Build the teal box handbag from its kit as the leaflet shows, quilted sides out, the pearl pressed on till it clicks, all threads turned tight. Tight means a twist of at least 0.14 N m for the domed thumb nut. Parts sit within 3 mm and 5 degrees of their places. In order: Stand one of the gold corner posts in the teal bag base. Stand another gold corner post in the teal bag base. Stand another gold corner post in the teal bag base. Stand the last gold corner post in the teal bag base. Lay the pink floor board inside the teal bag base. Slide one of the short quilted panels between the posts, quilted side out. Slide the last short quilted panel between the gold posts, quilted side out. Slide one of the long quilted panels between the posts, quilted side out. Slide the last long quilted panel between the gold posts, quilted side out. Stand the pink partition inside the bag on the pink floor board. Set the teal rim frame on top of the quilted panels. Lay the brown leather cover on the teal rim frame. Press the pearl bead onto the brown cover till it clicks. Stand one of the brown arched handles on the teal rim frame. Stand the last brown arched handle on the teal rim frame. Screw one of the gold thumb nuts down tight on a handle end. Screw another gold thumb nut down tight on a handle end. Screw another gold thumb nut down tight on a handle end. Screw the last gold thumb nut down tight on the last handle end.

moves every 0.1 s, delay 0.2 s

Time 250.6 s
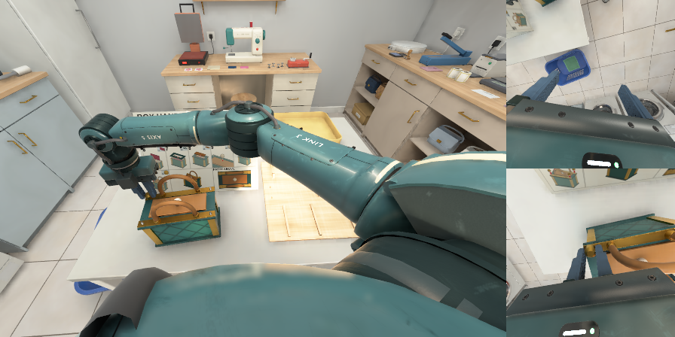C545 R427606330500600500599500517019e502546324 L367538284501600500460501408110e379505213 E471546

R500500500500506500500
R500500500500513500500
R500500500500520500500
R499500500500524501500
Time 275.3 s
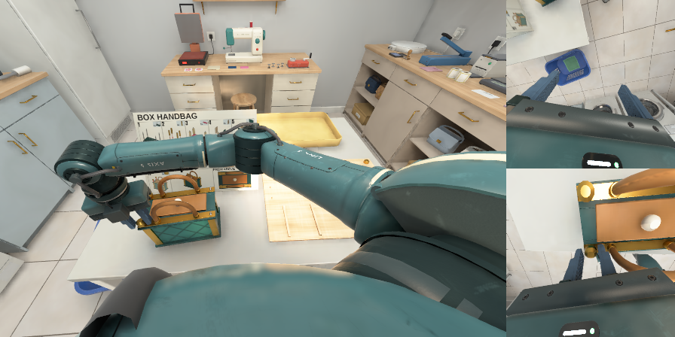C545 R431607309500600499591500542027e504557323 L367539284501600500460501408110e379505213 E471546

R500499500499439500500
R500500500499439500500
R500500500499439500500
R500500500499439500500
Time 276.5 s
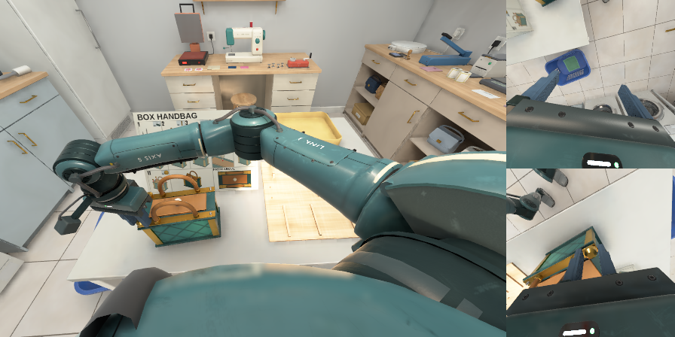C545 R431607309501600500400501503027e504549325 L367538284501600501460501408110e379505213 E471546

R500500500500439500500
R500500500500449500500
R500500500500462500473
R500500500500478500500
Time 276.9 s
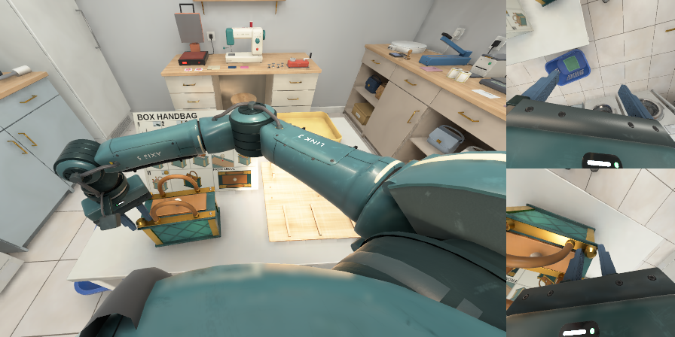C545 R431607309500600500434500425027e504547325 L367538284501600500460501408110e379505213 E471546

R500500500500491500500
hold
R500500500500501500500
R500500500500510500500
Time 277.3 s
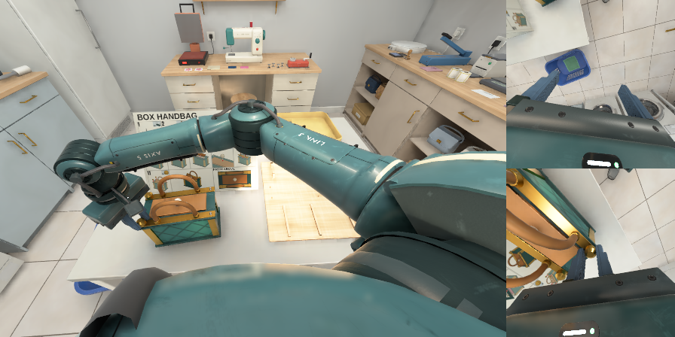C545 R431607309500600500466500406021e504546325 L367538284501600500460501408110e379505213 E471546

R500500500500523500500
R500500500500539500500
R500500500500552500500e500506499
R500500500500559500500
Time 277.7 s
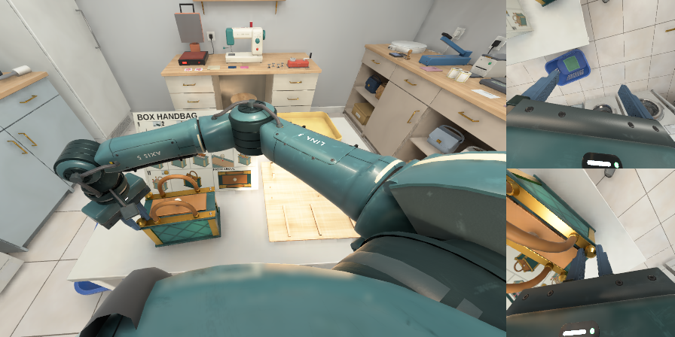C545 R431607309500600500452500412020e504546325 L367538284501600500460501408110e379505213 E471546

R500500500500561500500
R500500500500561500500
R500500500501561500500
R500500500501561500500
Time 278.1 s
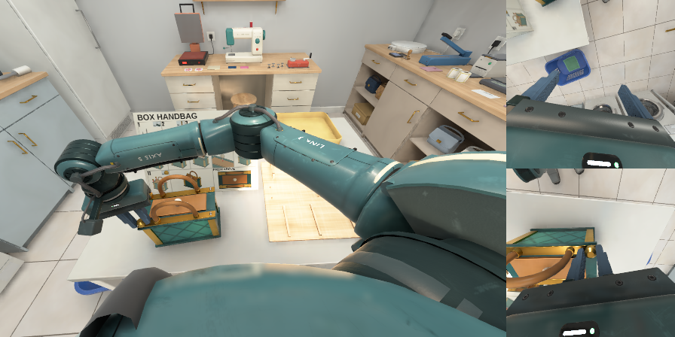C545 R431607309500600499403500475020e504548325 L367539284501600500460501408110e379505213 E471546

R500500500500561500500
R500500500500560500500
R500500500500561500500
R500500500500561500500e501508499
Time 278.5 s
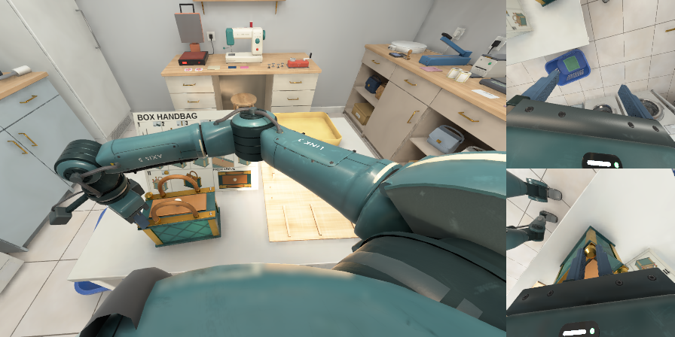C545 R431607309501600499419501559020e504550325 L367539284501600500460501408110e379505213 E471546

R500500500501561499500
R500500500501561499500
R500500500501561500500
R500500500501561500500
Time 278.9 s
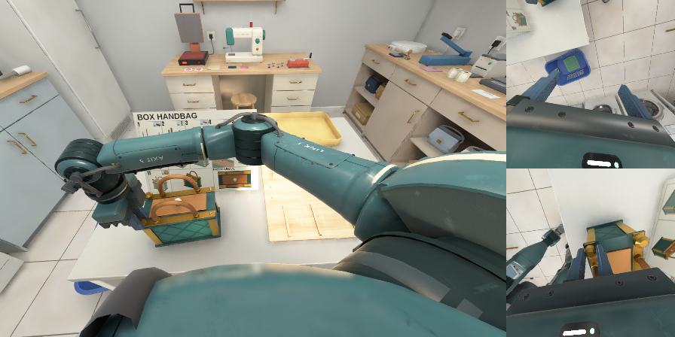C545 R431607309501600499495501600020e504552324 L367539284501600500460501408110e379505213 E471546

R500500500501561500500
R500500500501561500500
R500500500500560500500e500510497
R500500500500561499500
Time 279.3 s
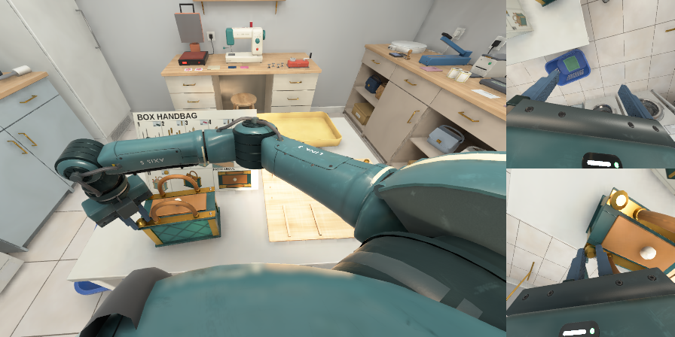C545 R431607309500600499575501567020e504555324 L367538284501600500460501408110e379505213 E471546

R500500499500561499500
R500500499501561500500
R500500499501560500500
R500500499500551500500
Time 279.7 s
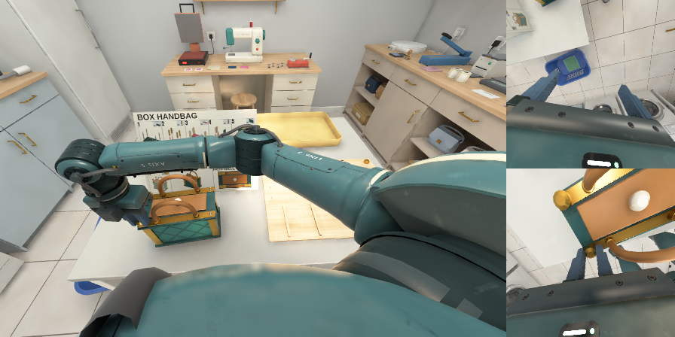C545 R431607309500600499599500484020e505559323 L367538284501600500460501408110e379505213 E471546

R500500500500538500500
R500500500500522500500
hold
hold
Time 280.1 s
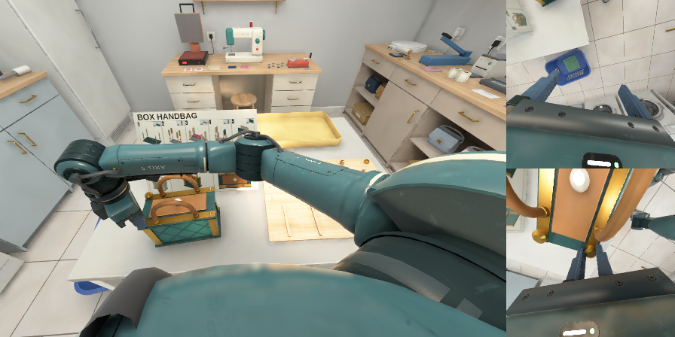C545 R431607309500600499562499422020e504561321 L367538284501600500460501408110e379505213 E471546

R500500499500500500510
R500500499500500500507
hold
hold
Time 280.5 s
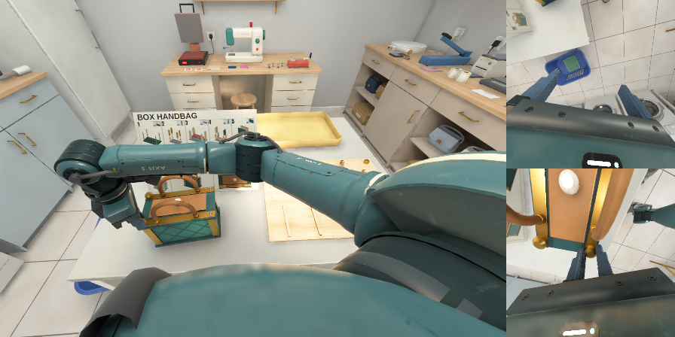C545 R431607309500600499556499417023e504562321 L367538284501600500460501408110e379505213 E471546

R500500501500499500500
R500500501500490500500
R500500501500478500500
R500499500500462500500
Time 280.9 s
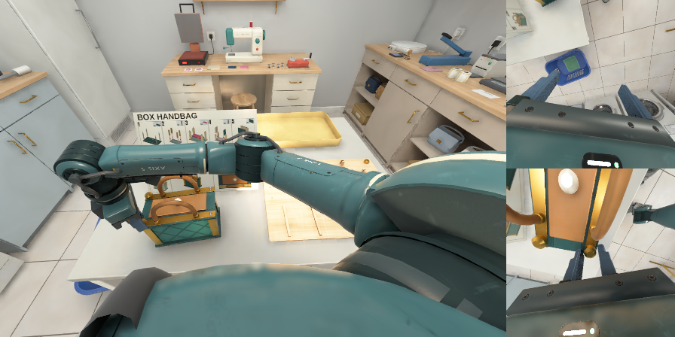C545 R431607309500600499558499419027e504562321 L367538284501600500460501408110e379505213 E471546

R500499500499448500500
R500500500499441500500e500495502
R500500500500439500500
R500500499500439500500
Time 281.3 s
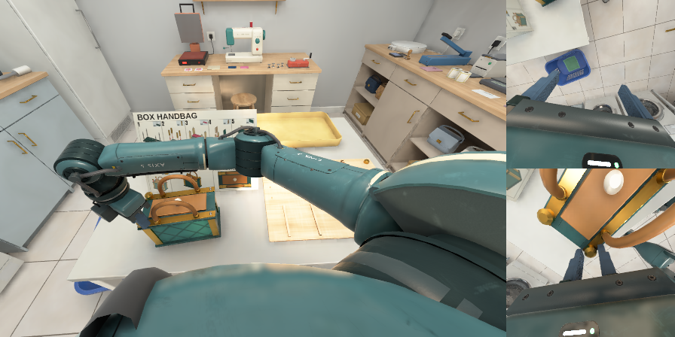C545 R431607309500600499594499467027e504559322 L367538284501600500460501408110e379505213 E471546

R500500500499439500500
R500500501499439500500
R500500500499439500500
R500499500500439501500
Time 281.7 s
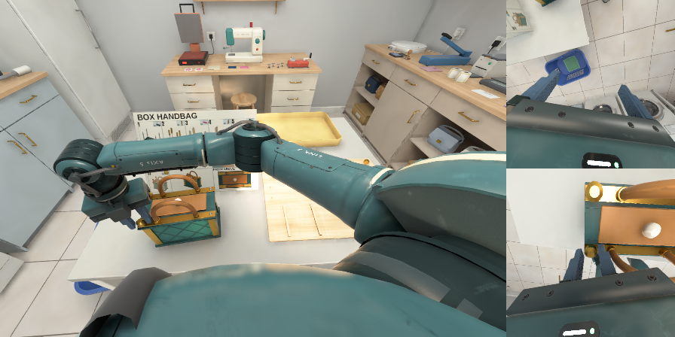C545 R431607309501600499585500553027e504556323 L367538284501600500460501408110e379505213 E471546

R500500500500439501500
R500500500499439500500
R500500500499439500500
R500500500500439500500
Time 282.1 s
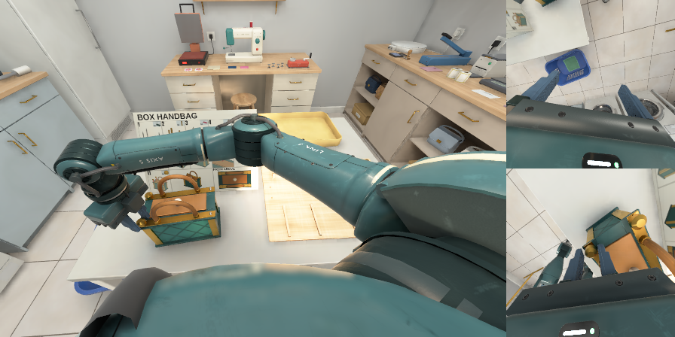C545 R431607309500600499513501599027e504553324 L367538284501600500460501408110e379505213 E471546

R500500501500439500500
R500499500499439500500e499498500
R500500500499439500500
R500500500500439500500
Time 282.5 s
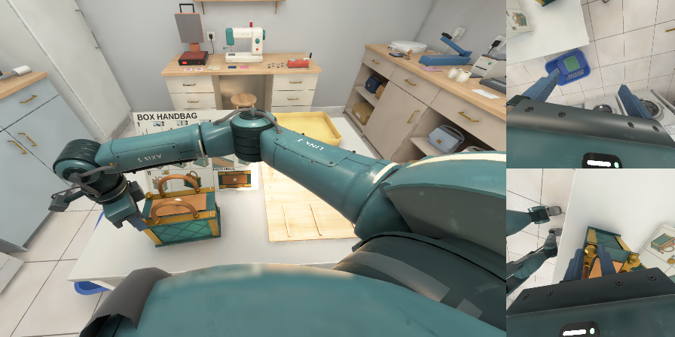C545 R431607309501600499431501572027e504550325 L367538284501600500460501408110e379505213 E471546

R500500500500439500500
R500499500499439500500
R500500500499440500500
R500500501499439500500
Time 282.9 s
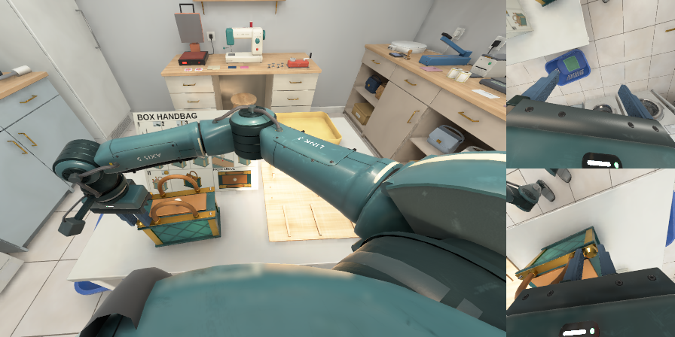C545 R431607309501600500400501492027e504548325 L367539284501600500460501408110e379505213 E471546

R500500500500440500500
R500500500500449500500
R500500500500462500473
R500500500499478500500
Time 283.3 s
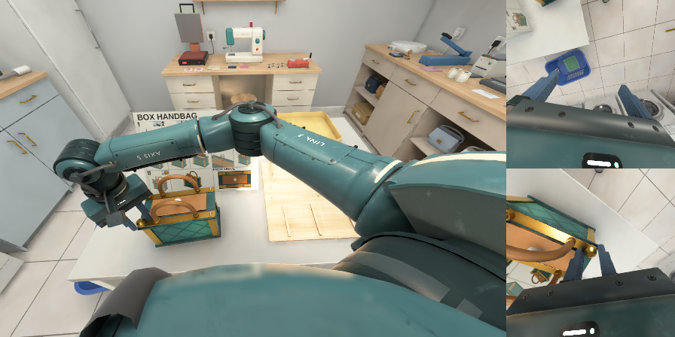C545 R431607309500600500442500419027e504547325 L367539284501600500460501408110e379505213 E471546

R500500500500491500500
hold
R500500500500501500500
R500500500500510500500
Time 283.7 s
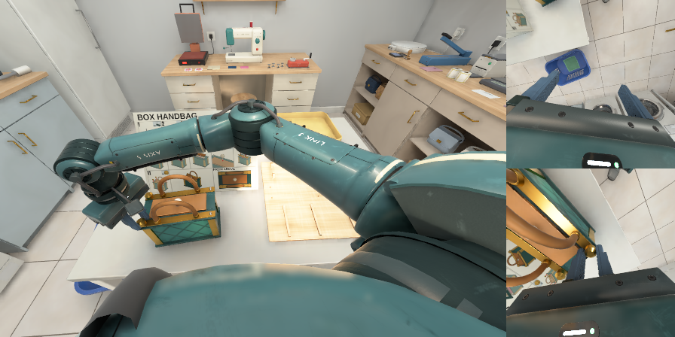C545 R431607309500600500467500406021e504546325 L367539284501600500460501408110e379505213 E471546

R500500500500523500500
R500500500500539500500
R500500500500552500500e500507499
R500500500500559500500
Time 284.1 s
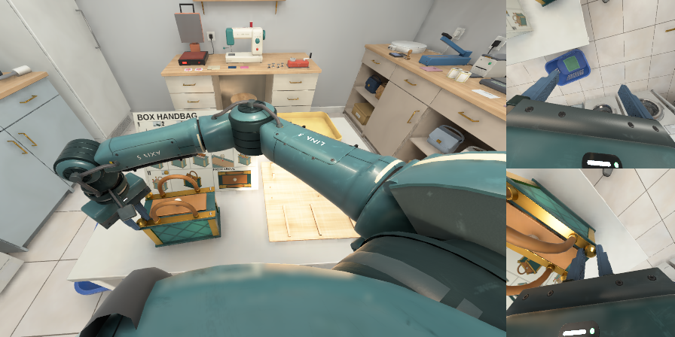C545 R431607309500600499446500416021e504546325 L367539284501600500460501408110e379505213 E471546

R500500500501560500500
R500500500501561500500
R500500500501561500500
R500500500500561500500
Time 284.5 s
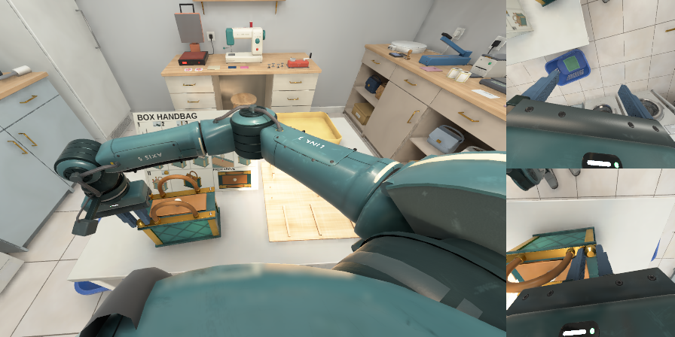C545 R431607309500600500401500485021e504548325 L367539284501600500460501408110e379505213 E471546

R500500499500561500500
R500500499500561500500
R500500499500561499500
R500500500500561499500
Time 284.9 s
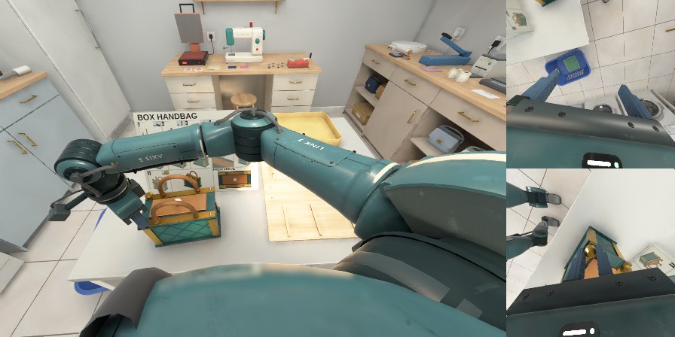C545 R431607309500600499426501567021e504550325 L367539284501600500460501408110e379505213 E471546

R500500500500561500500
R500500500501561500500
R500500500501561500500e500509498
R499500500501561500500
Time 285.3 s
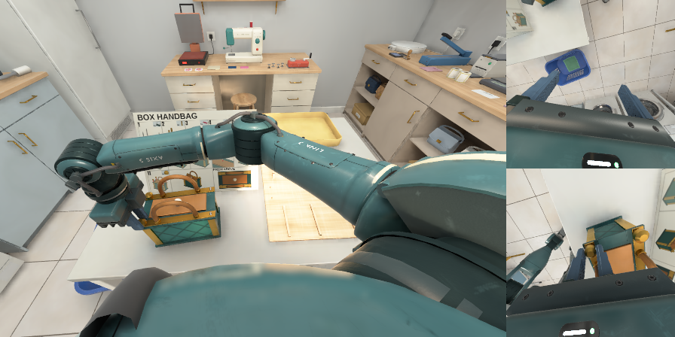C545 R431607309501600499506501600021e504552325 L367539284501600500460501408110e379505213 E471546

R499500500501560500500
R500500500501560500500
R500500500501561499500
R500500500500561499500
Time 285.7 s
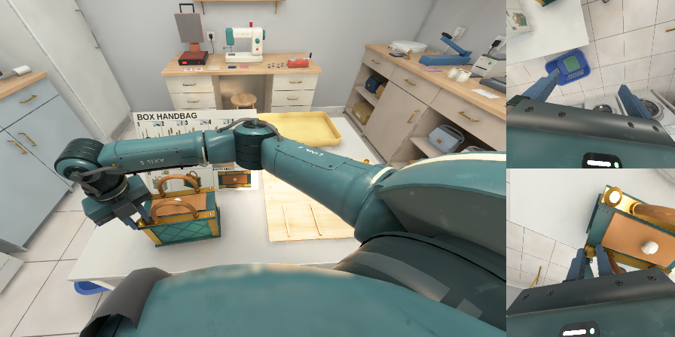C545 R431606309500600499581501559021e504555324 L367538284501600500460501408110e379505213 E471546

R500500500500561499500
R500500500501561499500
R500500500501560499500
R500500500500551500500e499510495
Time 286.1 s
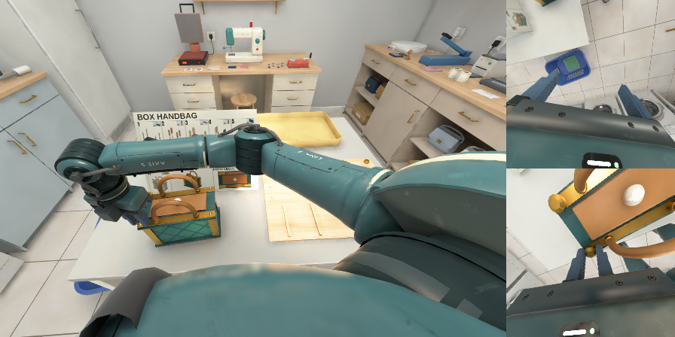C545 R431607309500600499597500474021e505558323 L367538284501600500460501408110e379505213 E471546

R500500500500539500500
R500500500500522500500
R500500500500509500500
hold
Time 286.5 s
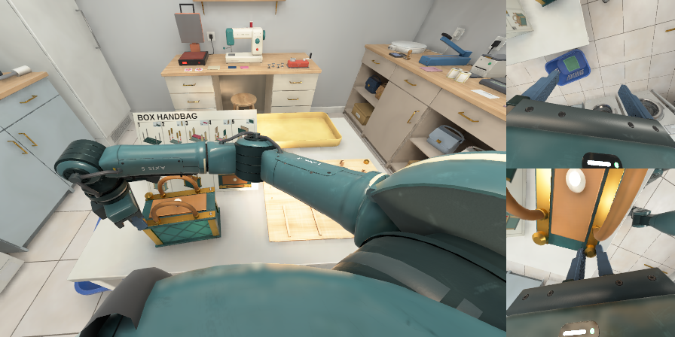C545 R431607309500600499560499420021e504562321 L367539284501600500460501408110e379505213 E471546

hold
R500500500500499500510
R500500500500499500506
hold
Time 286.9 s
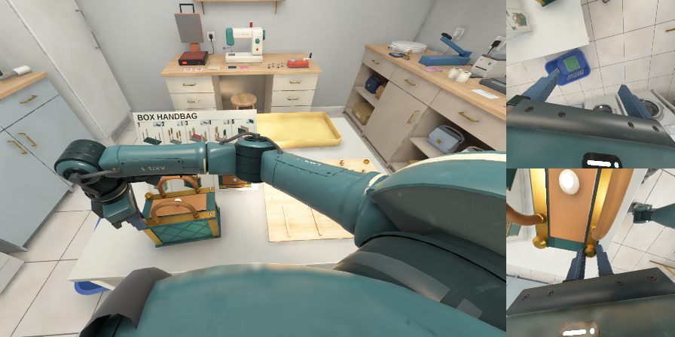C545 R431607309500600499557499418021e504562321 L367539284501600500460501408110e379505213 E471546

hold
hold
R500500500500490500500
R500500500500477500500
R500500500500461500500
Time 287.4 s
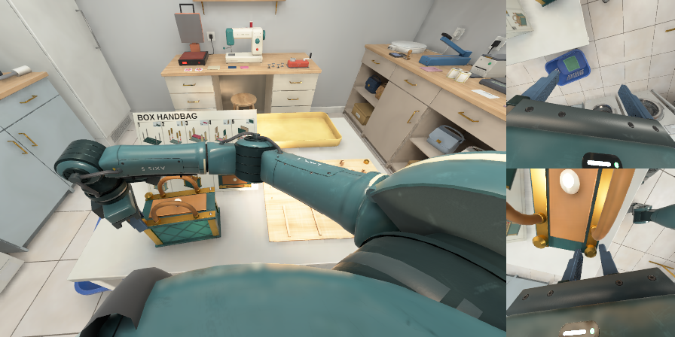C545 R431607309500600499557499418031e504562321 L367539284501600500460501408110e379505213 E471546

R500500500500448500500
R500500500499442500500
R500500500499440500500
R500500500499439500500
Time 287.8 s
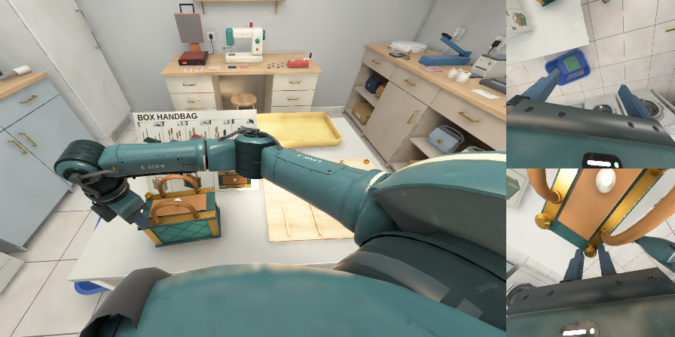C545 R431607309500600499591500458027e504559322 L367539284501600500460501408110e379505213 E471546

R500500500500439500500
R500500500500439500500
R500499500499439501500
R501500500499439500500e501496502
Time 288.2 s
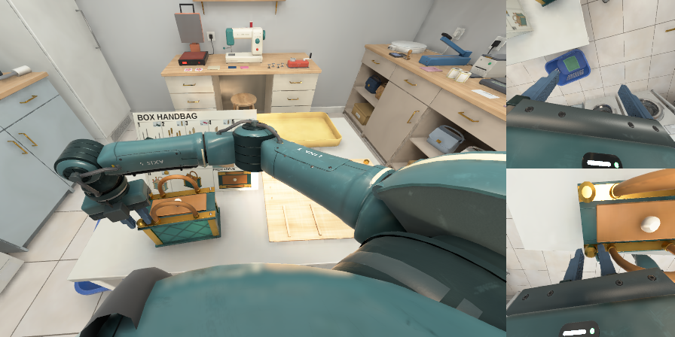C545 R431607309501600499590500543027e504555324 L367539284501600500460501408110e379505213 E471546

R500500500500439500500
R500500500500439500500
R500499500499439500500
R500500500499439500500
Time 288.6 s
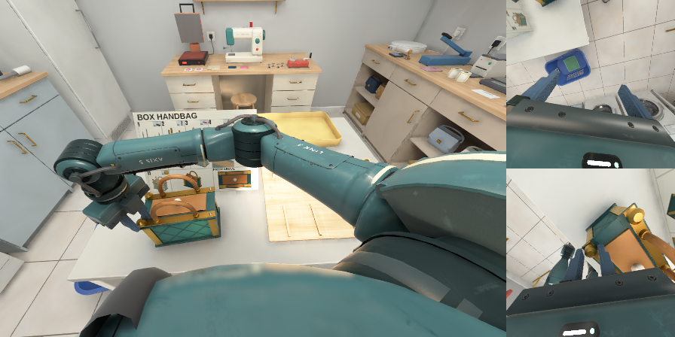C545 R431607309501600499523501597027e504553324 L367539284501600500460501408110e379505213 E471546

R500500501499439500500
R500500500499439500500
R500500500499439500500
R500500500500439501500
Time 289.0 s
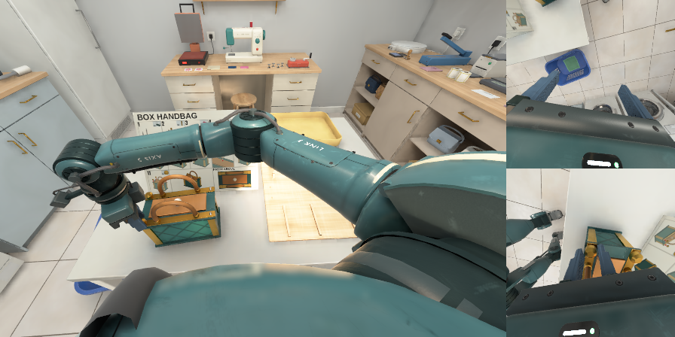C545 R431607309501600499439501579027e504550325 L367538284501600500460501408110e379505213 E471546

R500499500500439501500
R500500500499440500500e500499500
R500500500499439500500
R500500500500439500500
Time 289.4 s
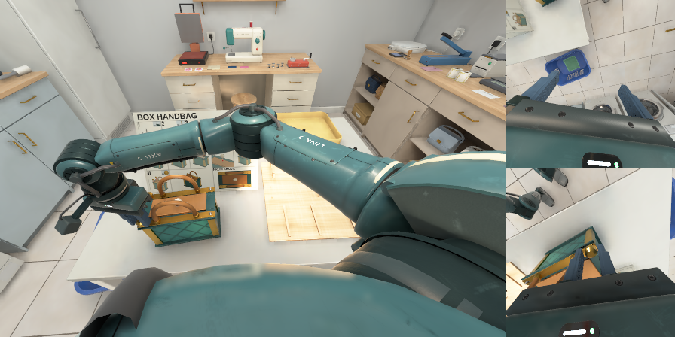C545 R431606309500600500400500502027e504548325 L367538284501600500460501408110e379505213 E471546

R500500500500440500500
R500500500500449500500
R500500500500461500473
R500500500500478500500
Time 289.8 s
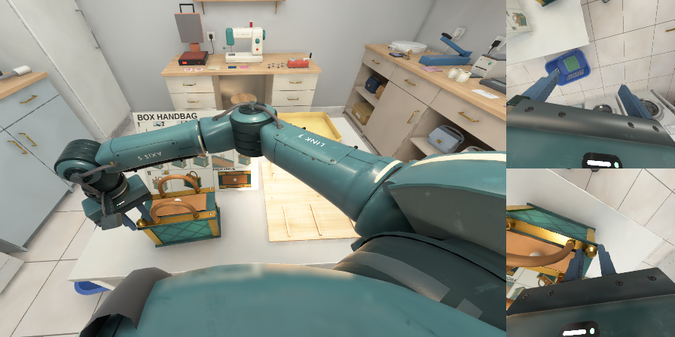C545 R431607309500600500435500424027e504547325 L367539284501600500460501408110e379505213 E471546

hold
R500500500500499500500
hold
R500500500500509500500
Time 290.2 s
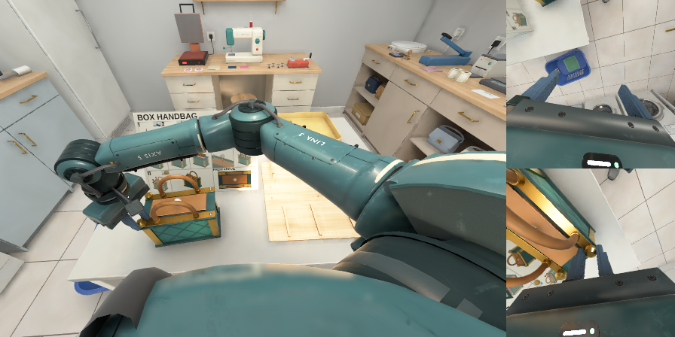C545 R431607309500600500467500406021e504546326 L367539284501600500460501408110e379505213 E471546

R500500500500521500500
R500500500500535500500
R500500500500547500500
R500500500500553500500
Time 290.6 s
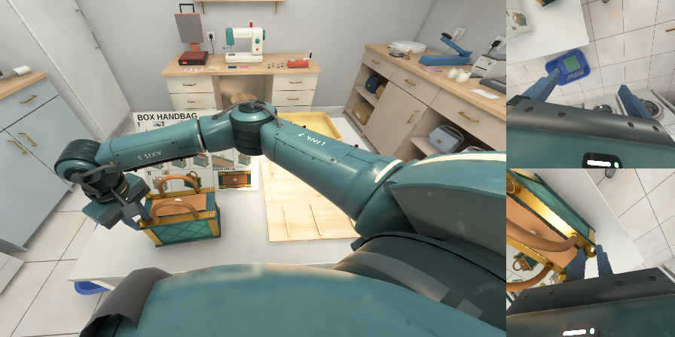C545 R431607309500600500454500411021e504546326 L367539284501600500460501408110e379505213 E471546

R500500500500554500500
R500500500500555500500e500507499
R500500500500555499500
R500500500501555499500
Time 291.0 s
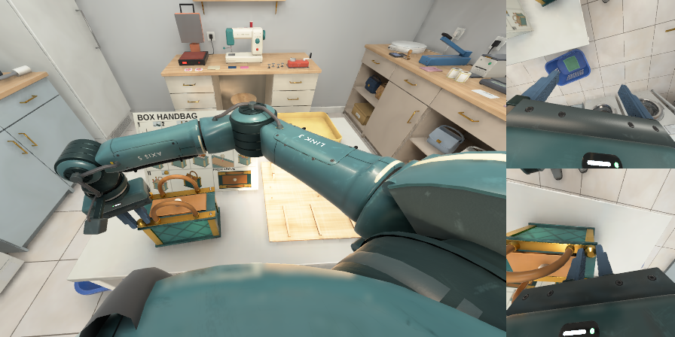C545 R431607309500600499407500464021e504547325 L367539284501600500460501408110e379505213 E471546

R500500500501555500500
R500500500501555500500
R500500500500555500500
R500500500500555500500
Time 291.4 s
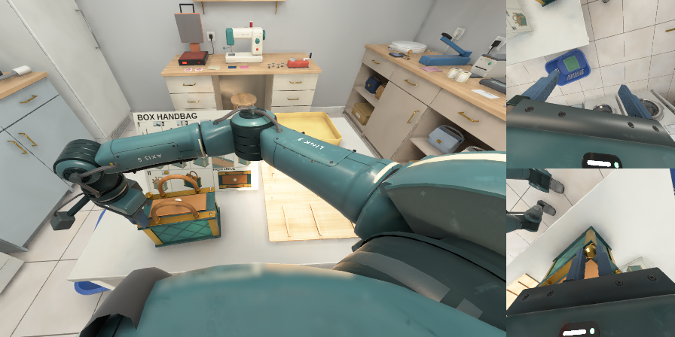C545 R431607309501600500410501543021e504549325 L367539284501600500460501408110e379505213 E471546

R500500500500555500500
R500500500500555500500
R500500500501555500500
R500500500501555500500
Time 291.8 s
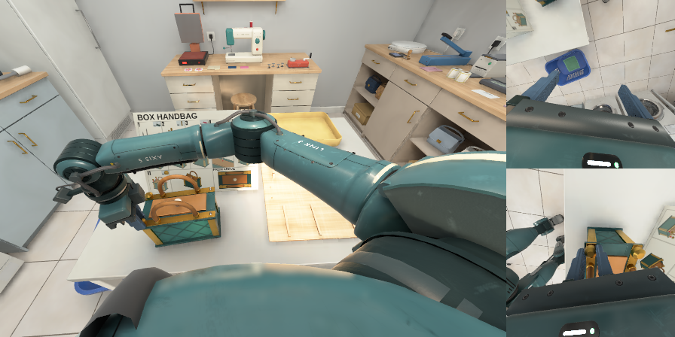C545 R431607309501600499468501595021e504551325 L367539284501600500460501408110e379505213 E471546

R500500500500554500500e500509498
R500500499500555500500
R500500499501554500500
R500500499500546499500
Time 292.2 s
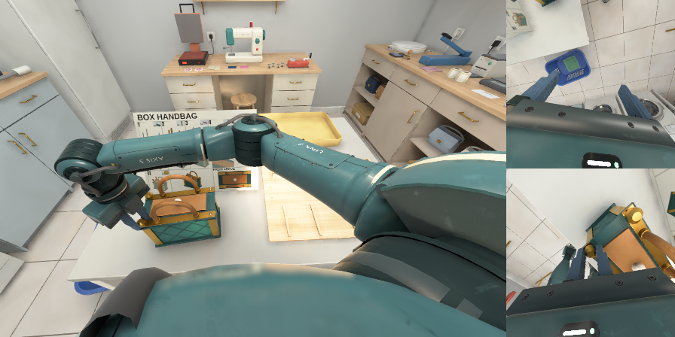C545 R431607309500600499545501589020e504553324 L367539284501600500460501408110e379505213 E471546

R500500499500535499500
R500500500500520500500
hold
R500500500500502500500
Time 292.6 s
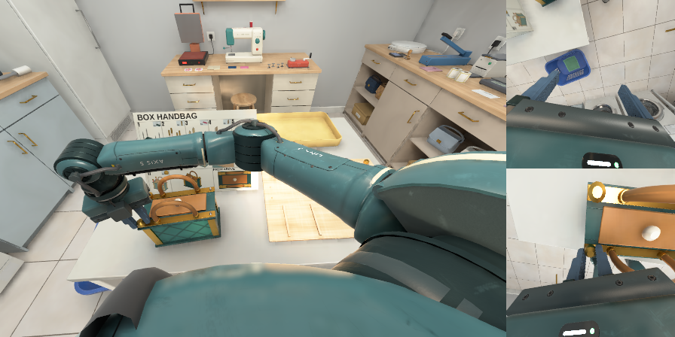C545 R431607309501600499591500542020e504556323 L367539284501600500460501408110e379505213 E471546

hold
hold
R500500500500506500500
R500500500500512500500
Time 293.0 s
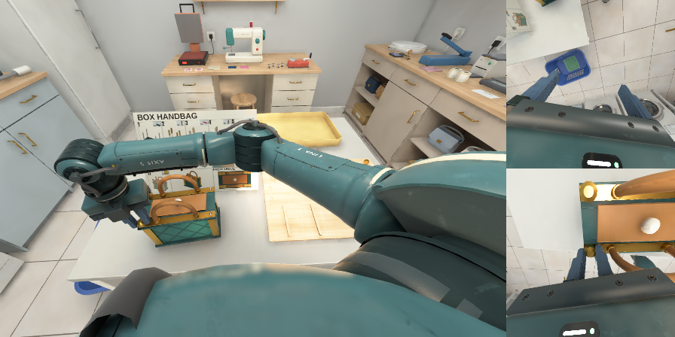C545 R431607309501600499593500536020e504556324 L367539284501600500460501408110e379505213 E471546

R500500500500520500500
R500500500500525500500
R500500500500522500500
R500500500501516500500
